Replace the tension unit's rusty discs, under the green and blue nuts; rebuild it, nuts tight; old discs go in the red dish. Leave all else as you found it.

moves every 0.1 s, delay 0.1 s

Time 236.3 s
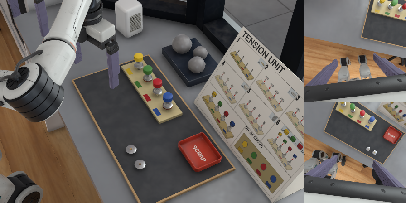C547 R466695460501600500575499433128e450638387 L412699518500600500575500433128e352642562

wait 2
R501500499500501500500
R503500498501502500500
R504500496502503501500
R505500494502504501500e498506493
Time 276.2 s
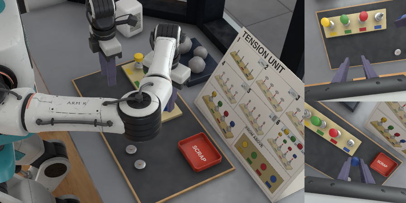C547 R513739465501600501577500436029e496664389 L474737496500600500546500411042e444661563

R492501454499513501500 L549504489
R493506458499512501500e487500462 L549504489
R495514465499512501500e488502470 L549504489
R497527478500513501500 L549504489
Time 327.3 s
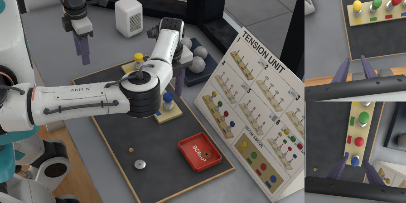C547 R516747486500600500574500567062e497667415 L447736520500600500546500411042e415661588

R500500500501443500500
R500500500501443500500
R500500499500443499500
R500500500500443499500
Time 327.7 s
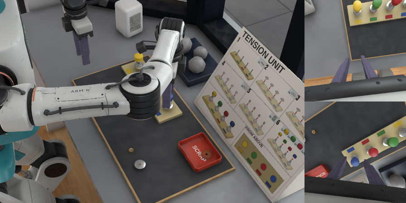C547 R516746486500600500495500600062e497668415 L447736520500600500546500411042e415661588

R500501500500443500500
R500501500500443500500
R500500500501443500500
R500499500501443500500
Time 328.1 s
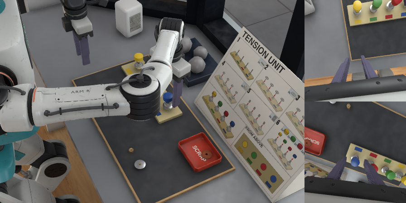C547 R516747486500600500420501560062e497669415 L447736520500600500546500411042e415661588

R500500500500443500500
R500500500500442500500
R500500500500442500500
R501500500500443500500
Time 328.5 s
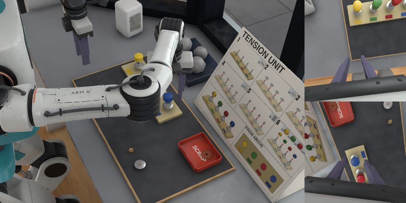C547 R516747486500600500403500475062e497670415 L447736520500600500546500411042e415661588

R500500500500443500462
R500500500501443500500
R500500500501447500500
R500500500500468500500
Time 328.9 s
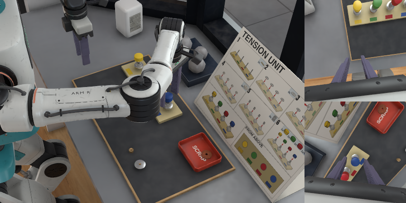C547 R516747486500600500457500410038e497670414 L447736520500600500546500411042e415661588

R500500500500489500500
hold
R500500500500500500495
hold
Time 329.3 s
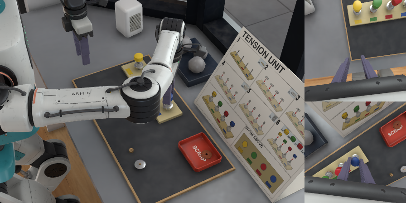C547 R516747486500600500475500403028e497670414 L447736520500600500546500411042e415661588

hold
R500500500500525500500e500496501 Le500501500
R500500500499550500500
R500500500499557500500
R500500500499557500500
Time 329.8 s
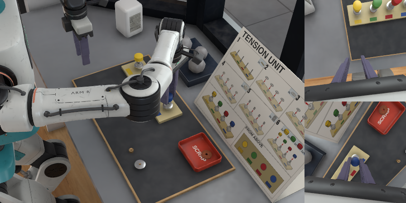C547 R516747486500600500425500434028e497669414 L447736520500600500546500411042e415661588

R500500500500557500500
R500500501500557501500
R500500501500557501500
R500500501500557501500
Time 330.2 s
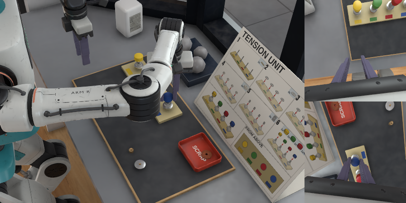C547 R516747486501600500401501516028e497669415 L447735520500600500546500411042e415661588

R500500501500557501500
R500500501500557500500e500497500
R500500501500558500500
R500500501500558500500
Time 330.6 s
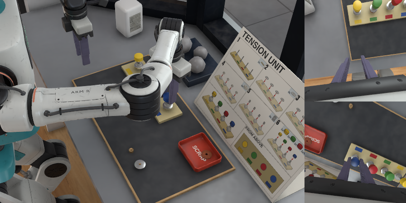C547 R516747486500600500450500587028e497669415 L447736520500600500546500411042e415661588

R501500500500557500500
R501500500500557500500
R501500500500558500500
R500500500500558501500e500496501 Le500501500
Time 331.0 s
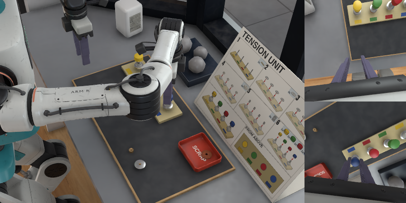C547 R516747486501600500534500594029e497669415 L447736520500600500546500411042e415661588

R500500500500558501500
R500500501499559500500
R500500500499559500500
R501500500500554500500
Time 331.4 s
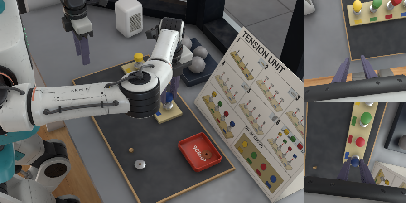C547 R516747486500600500594500533029e497667415 L447736520500600500546500411042e415661588

R501500500500534500500
R500500500500512500500
R500500500500503500500
hold
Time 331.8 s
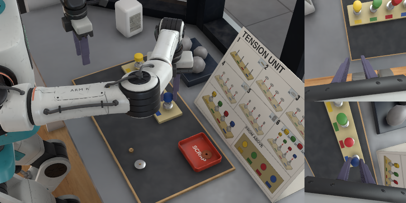C547 R516747486500600500600500504029e497667415 L447736520500600500546500411042e415661588

R500500500500501500513
hold
hold
hold
R500499500
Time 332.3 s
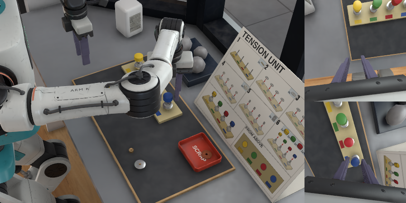C547 R516747486500600500600500504042e497667415 L447736520500600500546500411042e415661588

R500490500
R499481501500499500500
R496480507500497500500
R491485517500494500500
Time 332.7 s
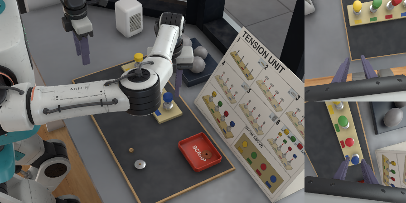C547 R516740488500600500600500506042e496664416 L447736520500600500546500411042e415661588

R483493531500492500500
R477498543500492500500
R474500548500493500500
R475500547500493500500
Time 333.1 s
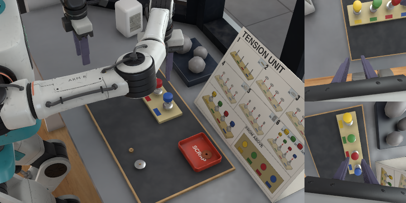C547 R507738505500600500598500517042e492664432 L447736520500600500546500411042e415661588

R480500537500492500500
R485500526501493500500
R493500514501496500500
hold
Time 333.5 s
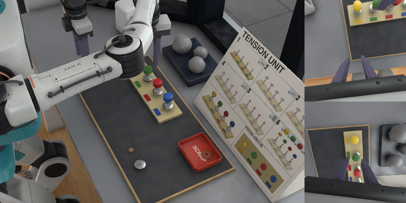C547 R500738517500600500596500527042e487665444 L447736520500600500546500411042e415661588

hold
R500500500
R500501500
R501505500500504500500
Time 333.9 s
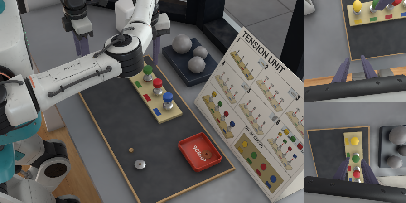C547 R500738517500600500596500527042e487665444 L447736520500600500546500411042e415661588

R501511500500509500500
R501515500500510500500
R501516500500509500500
R501512501500506500500
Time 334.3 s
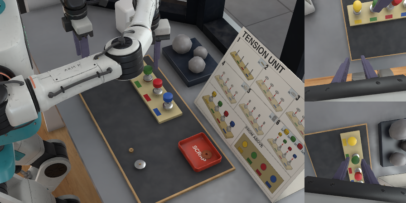C547 R500744517500600500599500513042e487668444 L447736520500600500546500411042e415661588

R501507500
hold
R500501500
hold
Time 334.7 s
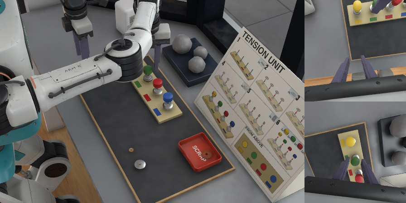C547 R501746517500600500599500511042e486669445 L447736520500600500546500411042e415661588

R500500500500500500482
hold
hold
R500500500
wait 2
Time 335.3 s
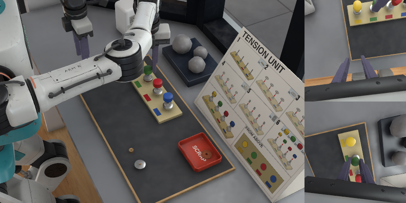C547 R501746517500600500599500511028e486669445 L447736520500600500546500411042e415661588

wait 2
R501500500500475499500
R501500500501450499500
R501500500501442499500
R500500500501442499500
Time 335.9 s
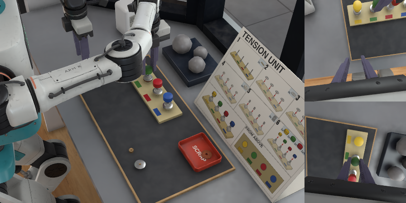C547 R501746517500600500575500566028e486670444 L447736520500600500546500411042e415661588

R500500500501442499500
R500500500501442499500
R500500500501442499500
R500500500501441500500
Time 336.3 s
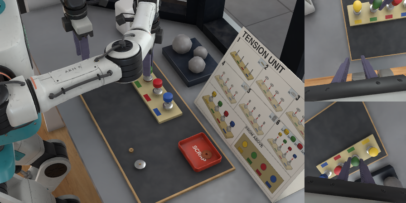C547 R501746517501600499496501600028e486670445 L447736520500600500546500411042e415661588

R500500500501441500500
R500500500501442500500
R500500500501442500500
R500500500501442500500
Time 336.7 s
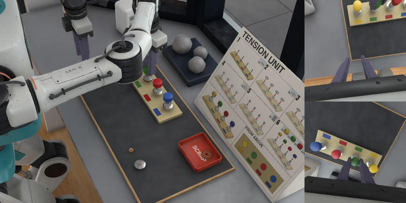C547 R501746517501600500419501559028e486670444 L447736520500600500546500411042e415661588

R500500500501442501500
R500500499500442501500
R500500499500442500500
R501500499500442500500
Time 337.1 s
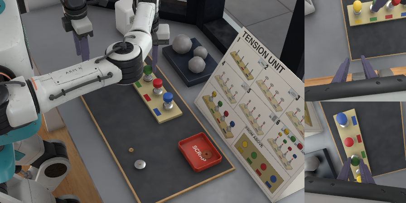C547 R500746517500600500404500474028e487671444 L447736520500600500546500411042e415661588

R501500499500441500500
R501500500500441500500
R501500500500442500500
R501500500501442499500
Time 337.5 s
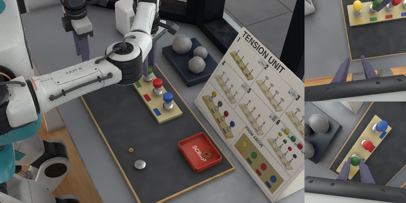C547 R500746517500600500461500408028e486671444 L447736520500600500546500411042e415661588

R501500500501442499500
R501500500501442500500
R501500500501442500500
R501500500501446499533
